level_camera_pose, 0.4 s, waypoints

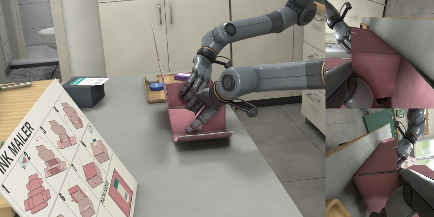R 48 511 1478, -62 77 -11, 6 -10 -99, 31, tips 17 23 123, 26 70 124, 6 71 125, -15 71 121. L 41 524 1255, -67 74 -3, 4 -1 -100, 1, tips 11 -23 124, 23 -36 117, 6 -44 119, -13 -46 119. Base. Camera 1321, -2 35 94, 100 7 0
R512628620438577489506490401031t500500500i500500500m500500500r500500500 L510631564433574497504499400001t500500500i500500500m500500500r500500500 B500500500

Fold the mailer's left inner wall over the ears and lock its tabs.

R512626620440579488507490401031 L510633564431572497503499400000t502493499i500504497
